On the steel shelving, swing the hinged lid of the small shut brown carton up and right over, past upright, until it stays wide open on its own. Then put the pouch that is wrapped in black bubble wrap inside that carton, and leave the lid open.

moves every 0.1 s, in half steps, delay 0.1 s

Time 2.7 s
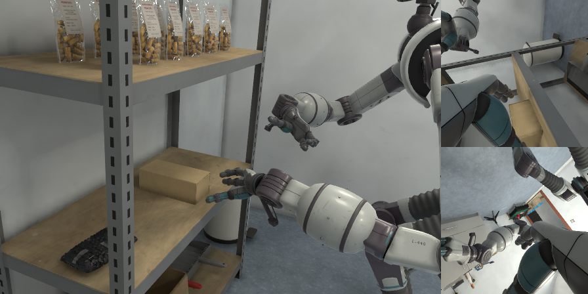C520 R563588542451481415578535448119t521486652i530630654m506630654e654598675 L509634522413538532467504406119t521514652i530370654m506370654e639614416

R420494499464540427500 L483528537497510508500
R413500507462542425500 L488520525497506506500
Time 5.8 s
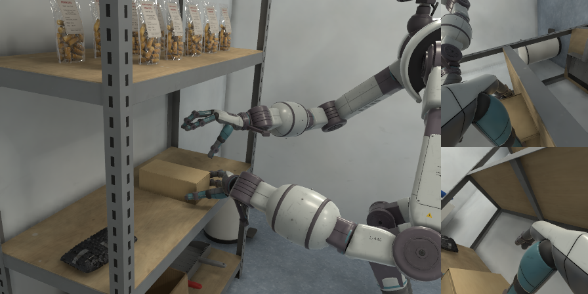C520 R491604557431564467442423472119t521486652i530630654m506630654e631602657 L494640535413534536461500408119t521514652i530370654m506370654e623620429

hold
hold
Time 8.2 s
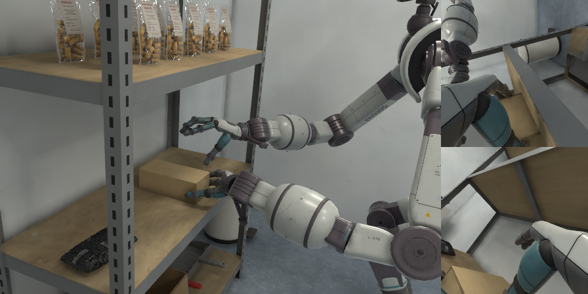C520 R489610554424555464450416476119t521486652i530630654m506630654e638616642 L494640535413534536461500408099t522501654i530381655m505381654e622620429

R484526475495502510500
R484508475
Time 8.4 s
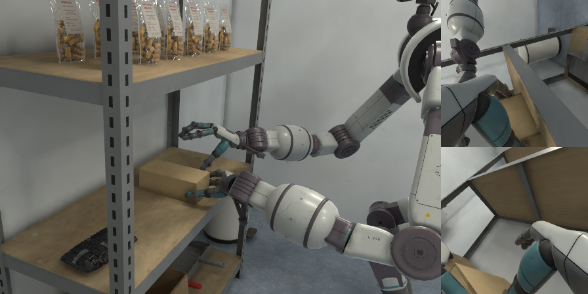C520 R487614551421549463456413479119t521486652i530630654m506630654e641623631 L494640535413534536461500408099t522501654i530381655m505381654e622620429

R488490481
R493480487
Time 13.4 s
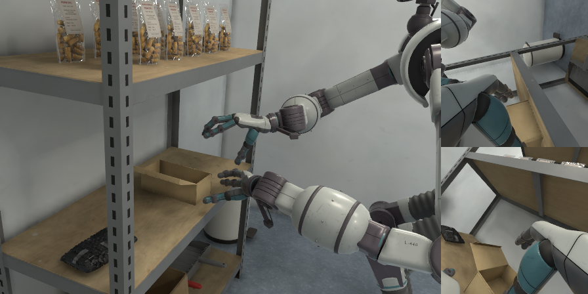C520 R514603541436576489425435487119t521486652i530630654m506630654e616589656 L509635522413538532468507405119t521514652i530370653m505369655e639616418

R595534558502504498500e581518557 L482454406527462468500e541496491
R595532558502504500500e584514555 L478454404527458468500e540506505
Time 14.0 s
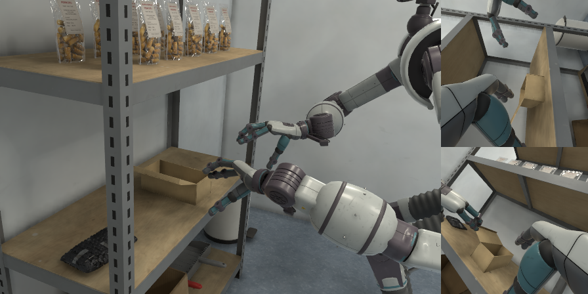C520 R543613559436576492424436491119t521486652i530630654m506630654e643594673 L504622492421560512514537408119t521514652i530370653m505369655e650616418

R550518530502502500500e552498524 L459462414526452472500e483544563
R532514521502502500500e533498515 L448470423526448476500e465552583
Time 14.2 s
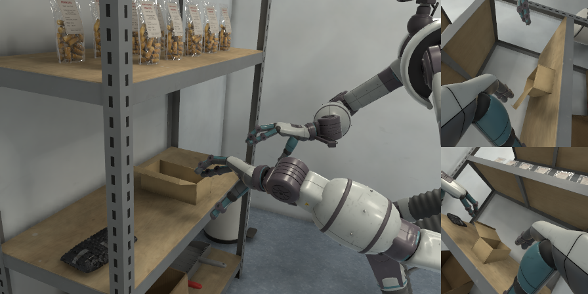C520 R551615563436576492424435492119t521486652i530630654m506630654e650594677 L502617482427568507532543416119t521514652i530370653m505369655e650619422

R515508511 L435480438526444480500e446562612
L424488449526442482500e426566636
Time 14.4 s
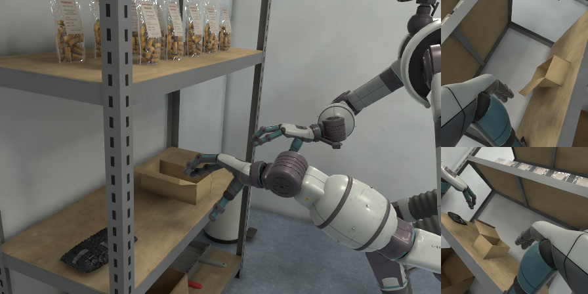C520 R554616565436576493424435492119t521486652i530630654m506630654e654594679 L497614474433574502550547428119t521514652i530370653m505369655e647624429

L415494459525438486500
L411496460523436488500
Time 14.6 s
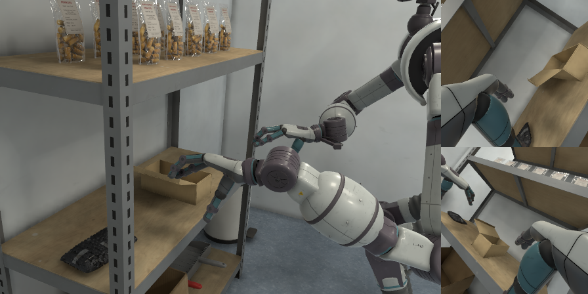C520 R555617566436576493424435492119t521486652i530630654m506630654e655593680 L490613468438578497566550444119t521514652i530370653m505369655e640630442

L411496462523434488500
L411494464523436486500e385502625
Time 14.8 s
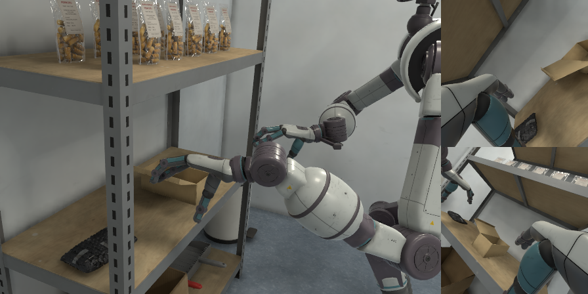C520 R555617566436576493424435492119t521486652i530630654m506630654e655594679 L481613463443582491579551465119t521514652i530370653m505369655e630635457

R500500500 L411496466521436486500e386484585
L409494462521436488500e386470563
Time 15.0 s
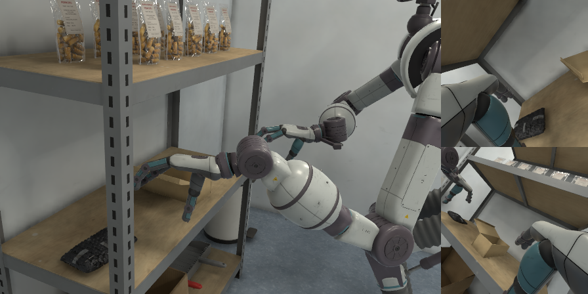C520 R555617566436576493424435492119t521486652i530630654m506630654e655594679 L472612459450586487587549488119t521514652i530370653m505369655e619635470

L411498466521436488500e387462551
L414500471521436488500e385452554
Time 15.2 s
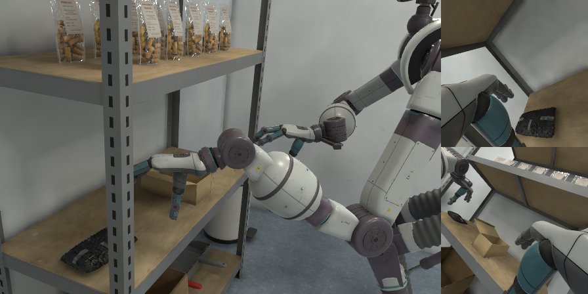C520 R555617566436576494424435492119t521486652i530630654m506630654e655594679 L463612455458589484589544512119t521514652i530370653m505369655e607633476

L421510479517436487500e394450543
L428520492515438489500e401446550
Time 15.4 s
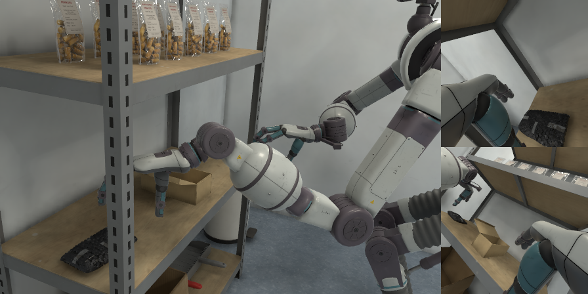C520 R555617566436576494424435492119t521486652i530630654m506630654e655594679 L455613451466592483586538535119t521514652i530370653m505369655e595628481

L437532505511440489500e414446541
L445538515511442489500e421442533
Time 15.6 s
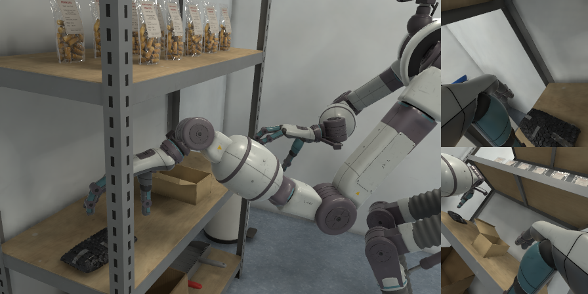C520 R555617566436576494424436492119t521486652i530630654m506630654e655594679 L448615449474595482577532556119t521514652i530370653m505369655e585622486

L454540516507448491500e429444532
L462534517505456492500e437448537
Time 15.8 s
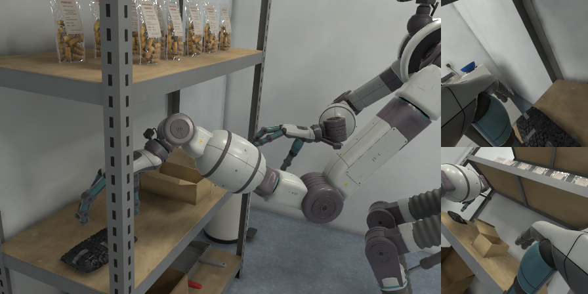C520 R555617566436576493424435492119t521486652i530630654m506630654e655594679 L443619450481597482565526572119t521514652i530370653m505369655e577617489

L473526516504468494500
L481516510502478496500
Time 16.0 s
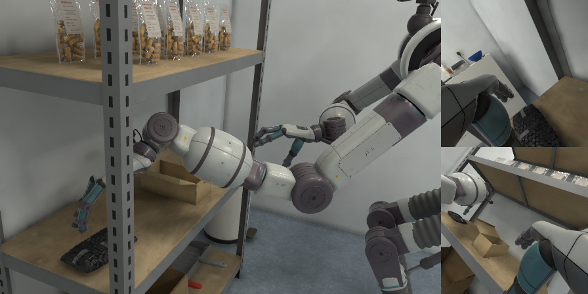C520 R555617566436576494424436492119t521486652i530630654m506630654e655594679 L439623451487597481552523582119t521514652i530370653m505369655e570611493

hold
hold
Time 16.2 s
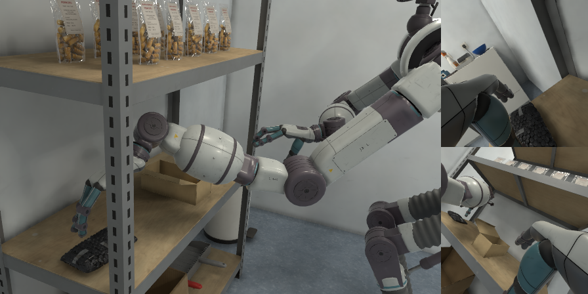C520 R555617566436576493424436492119t521486652i530630654m506630654e655594679 L437625452490598482545521587119t521514652i530370653m505369655e567608495

hold
hold
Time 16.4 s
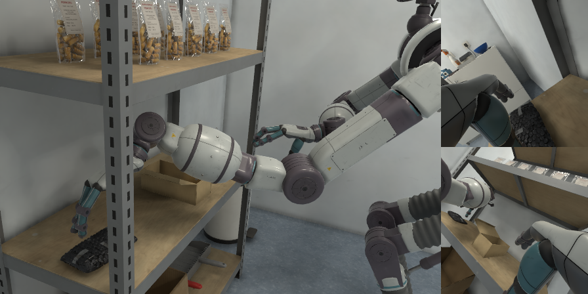C520 R555617566436576493424435492119t521486652i530630654m506630654e655594679 L437625453490598481544521587119t521514652i530370653m505369655e566607495

L498510498506500497500
L497520494513500493500
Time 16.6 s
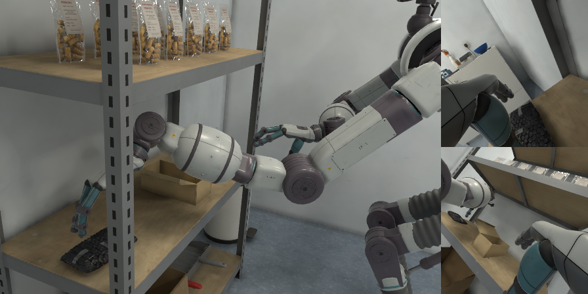C520 R555617566436576493424435492119t521486652i530630654m506630654e655594679 L437625453490598481545521587119t521514652i530370653m505369655e566607495

L497532486519500490500
L497542484523502488500
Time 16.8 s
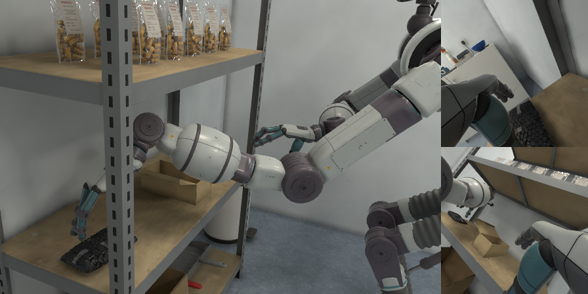C520 R555617566436576493424435492119t521486652i530630654m506630654e655594679 L437627452492599486545516588119t521514652i530370653m505369655e565606495

L497544486521502490500
L499540490515502493500
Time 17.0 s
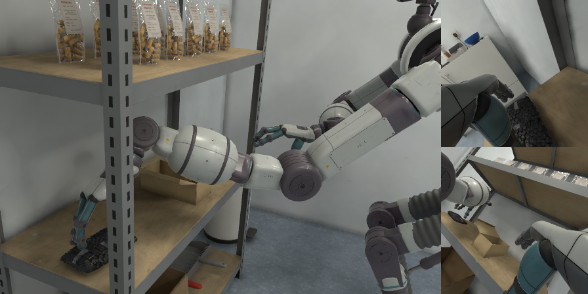C520 R555617566436576493424435492119t521486652i530630654m506630654e655594679 L437631451497600494546507589119t521514652i530370653m505369655e563604494

L501538494
L500534498
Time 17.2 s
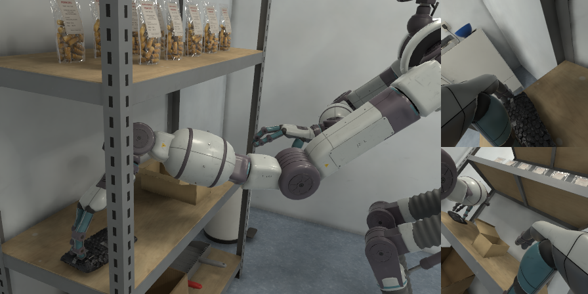C520 R555617566436576493424436492119t521486652i530630654m506630654e655594679 L437636450500600499546501589119t521514652i530370653m505369655e562603493

L500530502
L500522502m501501500
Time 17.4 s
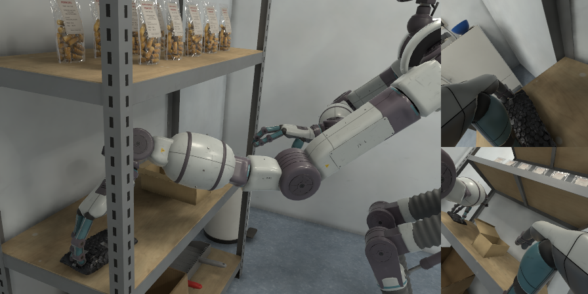C520 R555617566436576493424435492119t521486652i530630654m506630654e655594679 L437639450500600500547500588119t521514652i530370653m505369655e562603492

L502516500
Li501501500
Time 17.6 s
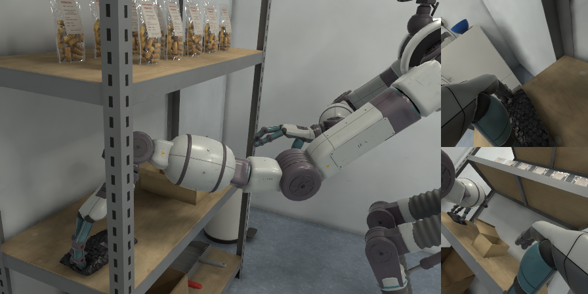C520 R555617566436576493424435492119t521486652i530630654m506630654e655594679 L437641450500600500547500589119t521514652i529370653m506369655e562603492

Lt501500500
L500506502
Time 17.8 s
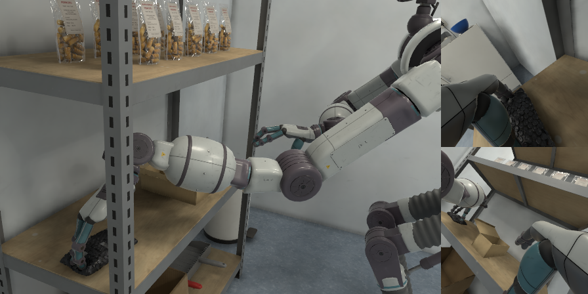C520 R555617566436576493424435492119t521486652i530630654m506630654e655594679 L437641450500600500547501588119t521514652i530370653m506370654e563604492

hold
hold
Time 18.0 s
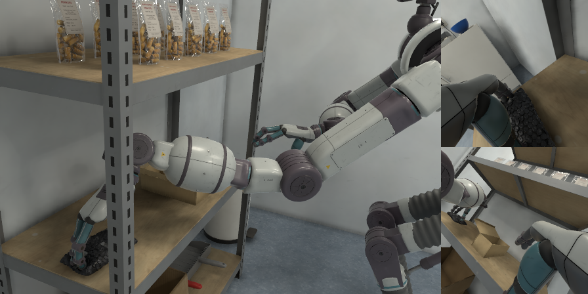C520 R555617566436576493424435492119t521486652i530630654m506630654e655594679 L437641450500600500547501589119t521514652i530370653m506370654e563604492

Lm499500500
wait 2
Li500501500
hold
Li500503501
Li500505501
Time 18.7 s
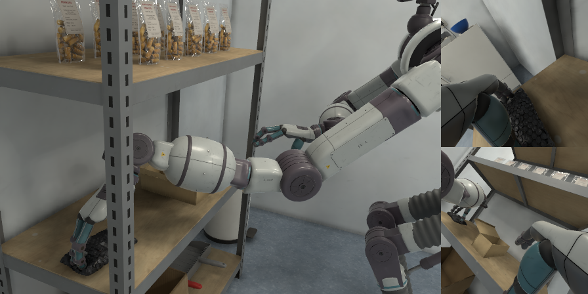C520 R555617566436576493424435492119t521486652i530630654m506630654e655594679 L437641450500600500547501588119t522514652i530372653m506370654e563604492

Li500506502
Li500507502
Lt500499500i500507502
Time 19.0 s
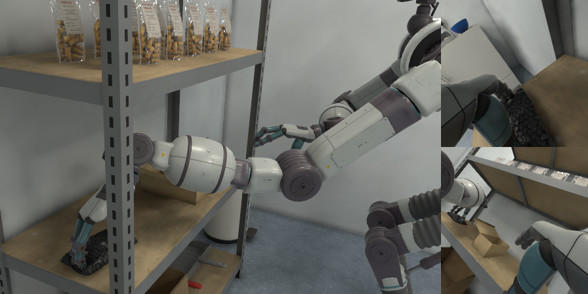C520 R555617566436576493424435492119t521486652i530630654m506630654e655594679 L437642450500600500547500588119t522514652i530373654m506370654e563604492

Li500508502
Lt500493502i500508502m500501500
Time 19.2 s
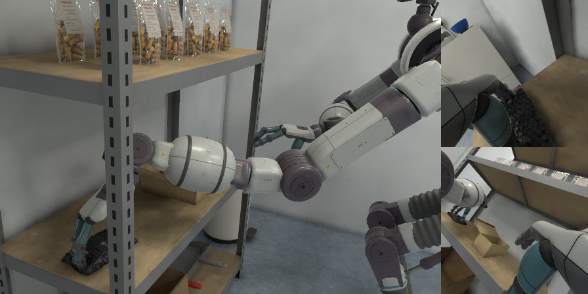C520 R555617566436576493424435492119t521486652i530630654m506630654e655594679 L437642450500600500547500588119t521514652i530376655m506370654e563604492

Lt500490502i500506501m500505500
Lt500487501i500506499m500508500
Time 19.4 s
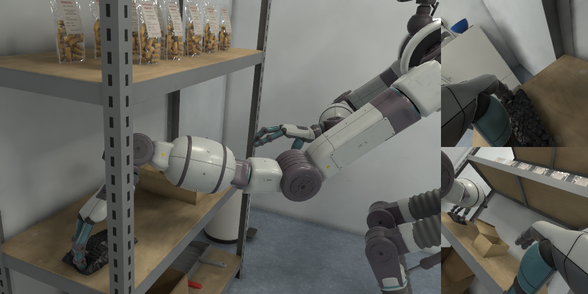C520 R555617566436576493424435492119t521486652i530630654m506630654e655594679 L437642450500600500547500588116t521512652i530379656m506371654e563604492

Lt500487501i500508499m500511500
Lt500487500i500509499m500512500
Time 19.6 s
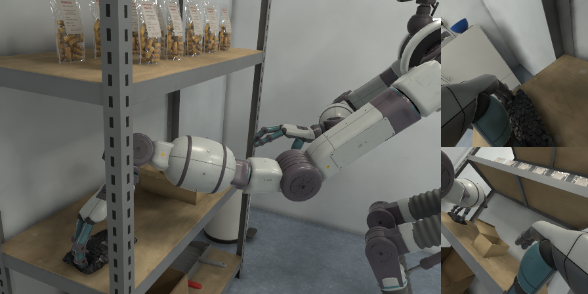C520 R555617566436576493424435492119t521486652i530630654m506630654e655594679 L437642450500600500547500588106t521505653i530382655m506375654e563604492

Lt500498500i500505500m500512500
Li500506500m500512500
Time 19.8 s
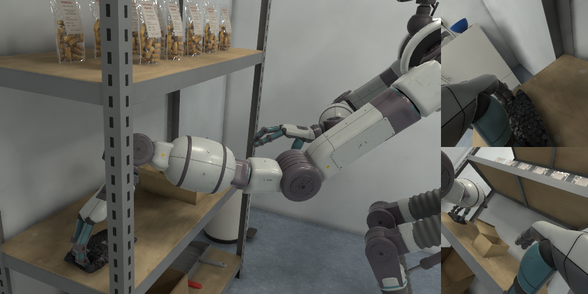C520 R555617566436576493424435492119t521486652i530630654m506630654e655594679 L437642450500600500547500588096t521500653i530386654m506382654e563604492

Lt500491501i500505501m500501500
Lt500476501i500513501m500503500
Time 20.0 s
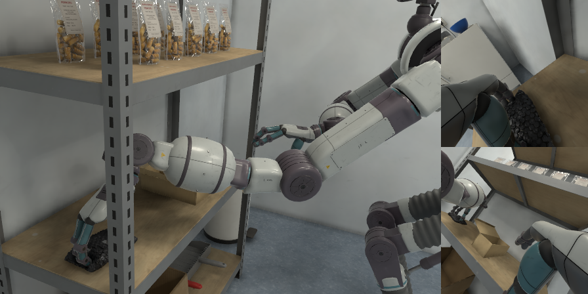C520 R555617566436576493424435492119t521486652i530630654m506630654e655594679 L437642450500600500547500588096t522504653i530388654m506387654e563604492

L500502500t501463499i500520500m500507500
Lt502463497i500522499m500511500
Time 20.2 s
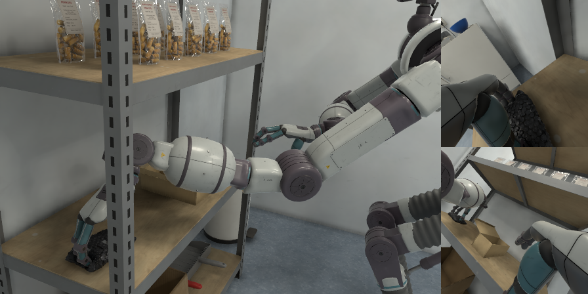C520 R555617566436576493424435492119t521486652i530630654m506630654e655594679 L437642450500600500547500588084t521493654i530392655m506386654e563604492

Lt502471496i500520498m500512499
Li500517498m500513499
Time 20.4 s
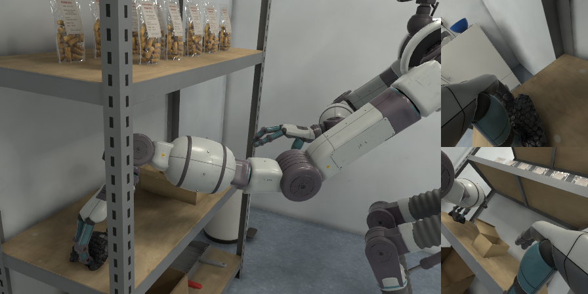C520 R555617566436576493424435492119t521486652i530630654m506630654e655594679 L437642450500600500547500588054t522472653i530403655m506393654e563604492

L500498500t500494498i500511498m500511499
L500494500t499501500i500506499m500508500
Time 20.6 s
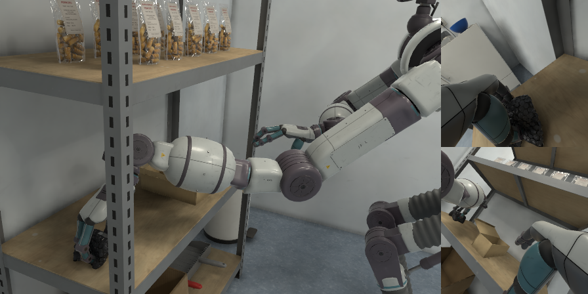C520 R555617566436576493424435492119t521486652i530630654m506630654e655594679 L437642450500600500547500588038t523464651i530411654m506401654e563604492

L500482500t499503501i500503500
L500470500t499503502i500501501
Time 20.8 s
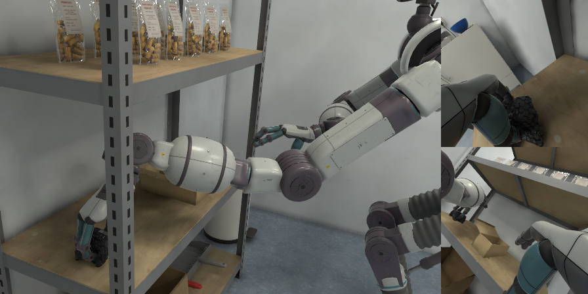C520 R555617566436576493424436492119t521486652i530630654m506630654e655594679 L437641450500600500547500588037t522466651i530413653m506405654e563604492

L502454502496504504500t500503501
L506440504491508509500m500502500
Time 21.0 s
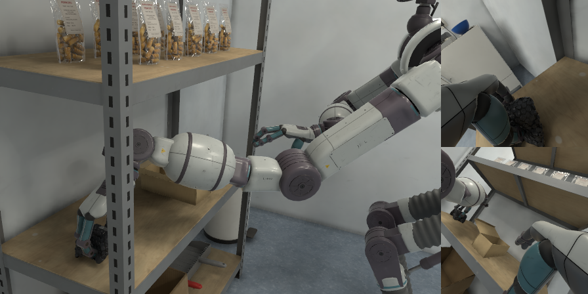C520 R555617566436576493424436492119t521486652i530630654m506630654e655594679 L437638450500600500547500588040t522470653i530413654m506406654e562603493

L513428507487516515500
L517420509482524521500t500499500i500501500
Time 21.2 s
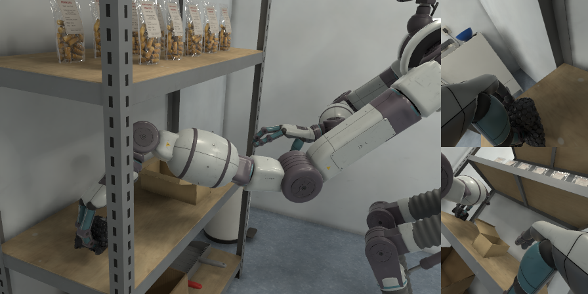C520 R555617566436576493424436492119t521486652i530630654m506630654e655594679 L437631450495600496550506586042t522472653i530413654m506406654e564605493

L523418512476530526500t500499500
L527416514471532530500
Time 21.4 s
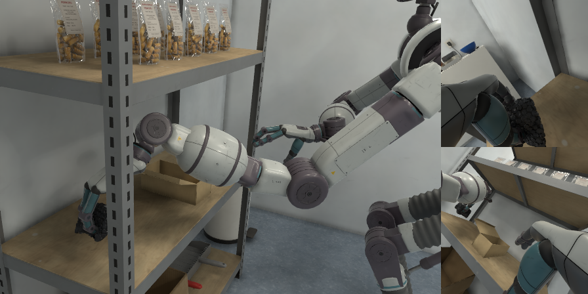C520 R555617566436576493424436492119t521486652i530630654m506630654e655594679 L439622451487599490557516580042t522472653i530413655m506407654e568609493

L529416514471534532500t500499500
L529416513471536532500
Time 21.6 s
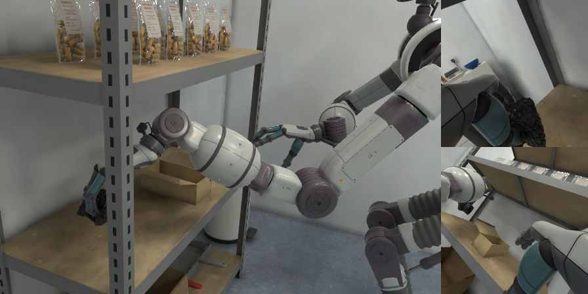C520 R555617566436576493424436492119t521486652i530630654m506630654e655594679 L442611453471594480565534568042t522473653i530413655m506407654e579618489

L529416513471536532500i501500500
L529416514471536532500t500499500
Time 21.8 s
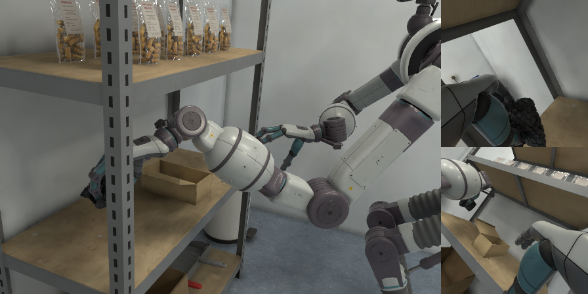C520 R555617566436576493424436492119t521486652i530630654m506630654e655594679 L444604454462589476568545558043t522473653i530413655m506407654e583621486

L530424525473536530500m500500501e564528427
L533436539480534526500t500499500e560522429
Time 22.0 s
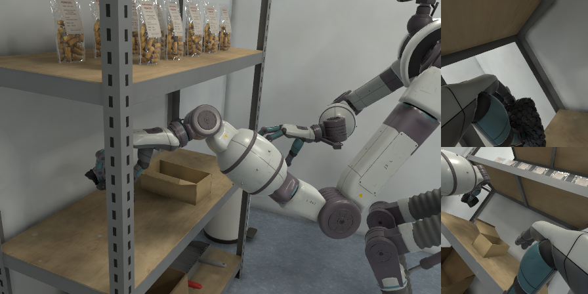C520 R555617566436576493424436492119t521486652i530630654m506630654e655594679 L446595456449582473569558544043t522473653i530413655m506407654e589625480

L537452561486534521500i499500500m500501500
L543466582491534513500
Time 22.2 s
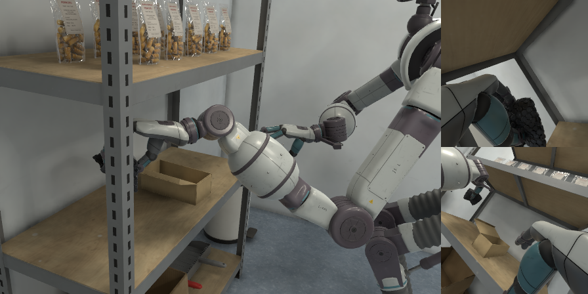C520 R555617566436576493424436492119t521486652i530630654m506630654e655594680 L449589460439575474568566531044t522474653i530412655m506406655e596627473

L548480600495532508500
L549486611500530504500
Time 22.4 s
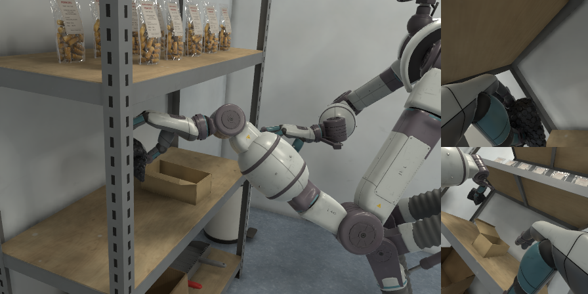C520 R555617566436576493424436492119t521486652i530630654m506630654e655594679 L454585470434572479569570521044t522474653i530412655m506406655e601629469

L548492617502530502500
L548492617500532502500e528506482
